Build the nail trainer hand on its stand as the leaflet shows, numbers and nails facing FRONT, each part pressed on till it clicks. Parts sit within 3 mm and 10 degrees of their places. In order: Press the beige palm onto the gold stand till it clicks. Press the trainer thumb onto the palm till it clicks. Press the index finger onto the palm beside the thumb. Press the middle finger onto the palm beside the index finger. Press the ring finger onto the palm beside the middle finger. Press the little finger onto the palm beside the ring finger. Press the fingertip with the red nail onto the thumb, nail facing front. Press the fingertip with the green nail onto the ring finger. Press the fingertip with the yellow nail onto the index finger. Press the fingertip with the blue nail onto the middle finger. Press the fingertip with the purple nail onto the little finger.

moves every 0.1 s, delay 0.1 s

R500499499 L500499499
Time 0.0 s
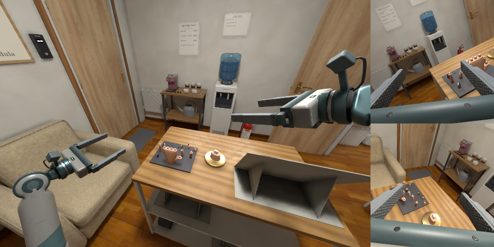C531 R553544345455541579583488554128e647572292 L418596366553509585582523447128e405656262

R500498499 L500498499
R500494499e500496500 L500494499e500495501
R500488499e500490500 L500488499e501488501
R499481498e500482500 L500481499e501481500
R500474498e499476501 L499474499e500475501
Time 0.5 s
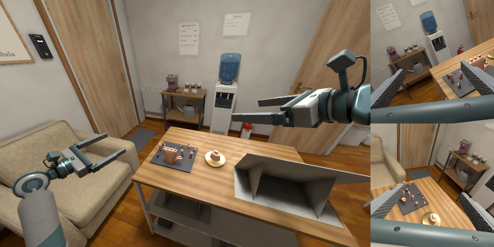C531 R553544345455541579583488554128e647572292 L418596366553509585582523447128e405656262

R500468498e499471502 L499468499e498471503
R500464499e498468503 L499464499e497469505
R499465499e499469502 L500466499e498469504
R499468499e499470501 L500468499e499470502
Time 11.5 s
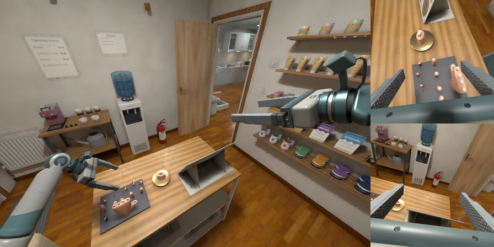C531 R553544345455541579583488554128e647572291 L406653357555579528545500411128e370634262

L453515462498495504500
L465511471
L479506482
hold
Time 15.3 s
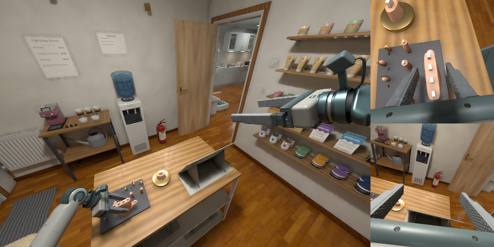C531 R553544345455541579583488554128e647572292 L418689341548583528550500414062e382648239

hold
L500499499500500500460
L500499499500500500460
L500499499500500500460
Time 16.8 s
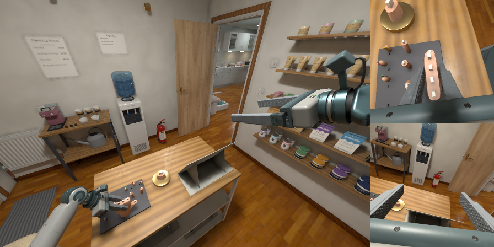C531 R553544345455541579583488554128e647572292 L418687341548583528550500414033e381647239

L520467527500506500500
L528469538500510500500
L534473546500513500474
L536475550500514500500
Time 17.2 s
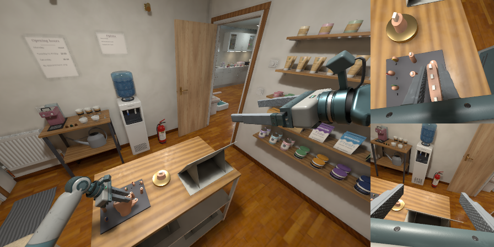C531 R553544345455541579583488554128e647572292 L423678348549583525546500411026e381646250

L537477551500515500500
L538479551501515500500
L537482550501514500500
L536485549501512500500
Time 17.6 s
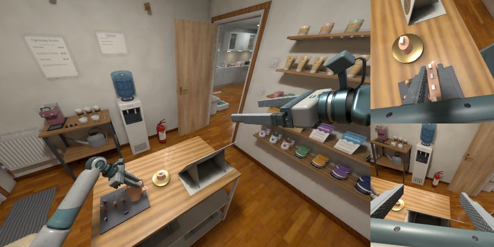C531 R553544345455541579583488554128e647572291 L435671364553583517531499405025e386642273

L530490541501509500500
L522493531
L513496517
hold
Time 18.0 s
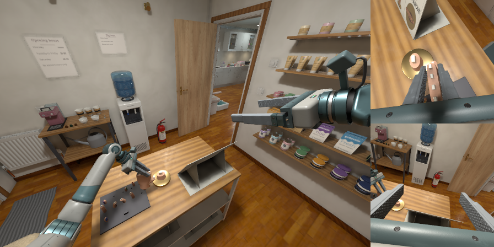C531 R553544344455541579583488554128e646572291 L445668378554583511520499402025e394637290

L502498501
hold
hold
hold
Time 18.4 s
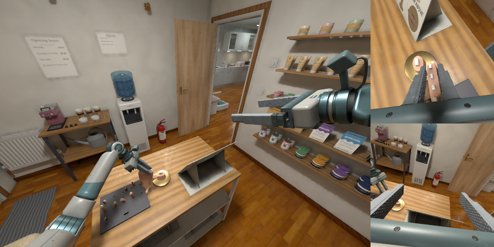C531 R553544344455541579583488554128e647572291 L446667380554583511520500402025e395637293

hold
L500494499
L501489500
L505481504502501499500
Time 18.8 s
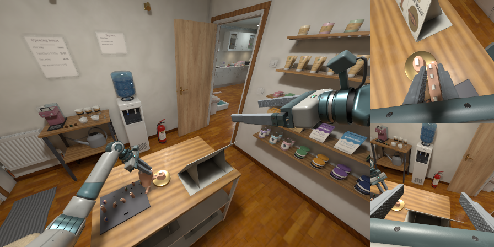C531 R553544344455541579583488554128e647572291 L447667380554583511520500402025e395637292

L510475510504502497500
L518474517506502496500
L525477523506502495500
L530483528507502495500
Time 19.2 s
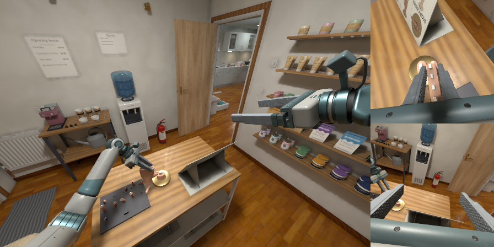C531 R553544344455541579583488554128e647572291 L449661383556582513518503402025e397635295

L532489530507502495500
L531497529506502496500
L528503525505501497500
L520507518
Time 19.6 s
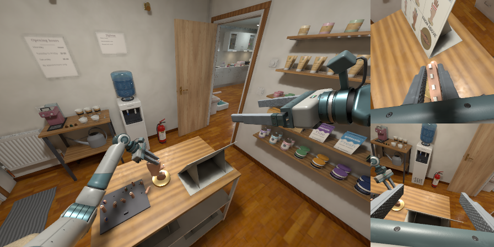C531 R553544344455541579583488554128e646572291 L459657392561577517516508402025e403634302

L512508511502500499500
L505506505
hold
hold
